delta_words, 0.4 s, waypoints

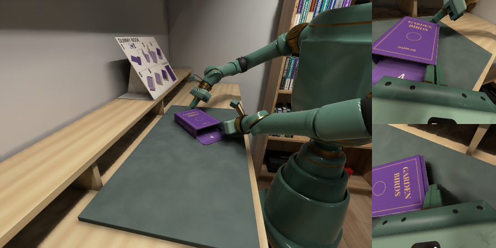R 16 334 839, -56 77 -32, -49 1 87, 0. L 144 344 680, -45 42 79, 87 1 49, 2. Base. Camera 384, 0 44 90, 100 1 0

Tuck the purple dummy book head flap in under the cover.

R right 4 up 9 near 8 tipaway 0 L right 0 tipaway 0 close 2 B500500500
